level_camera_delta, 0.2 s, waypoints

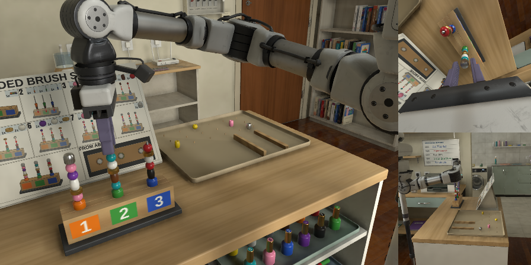R -179 244 533, 0 100 2, 18 2 -98, 27. Base. Camera 426, -1 39 92, 100 3 0

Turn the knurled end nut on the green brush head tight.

R500500500501459499484 B500500500
